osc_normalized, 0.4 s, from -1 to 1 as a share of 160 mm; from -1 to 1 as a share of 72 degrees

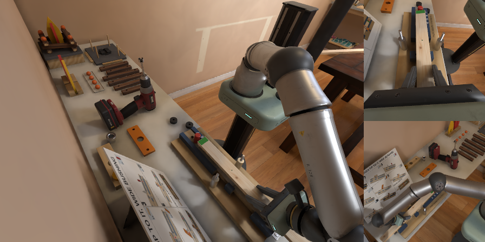R 429 360 75, -13 -72 -68, -98 1 18, 37. Base. Camera 767 381 588, -46 -52 -71, -80 60 8

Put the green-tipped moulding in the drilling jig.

[0.003, -0.046, -0.080, 0.001, 0.000, -0.007, 0.51, 0.000, 0.000, 0.000]
